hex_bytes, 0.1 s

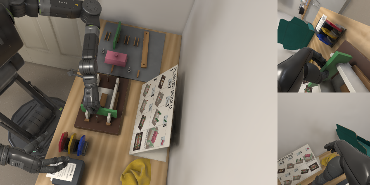R -202 767 202, 65 48 59, 68 -3 -73, 96, tips 15 -12 123, 21 106 124, 4 106 125, -13 107 122, -28 104 102. L -116 1033 473, 33 94 -8, 21 1 98, 8, tips 15 -35 124, 23 -58 125, 6 -57 125, -11 -43 56, -22 -42 51. Base. Camera 1151, 9 87 48, 100 -10 0

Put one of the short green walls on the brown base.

800800800800800800000800800800800800800800800800800800800800800800807801818800800800FFF800800800800800800800800800800800800800800800800800800
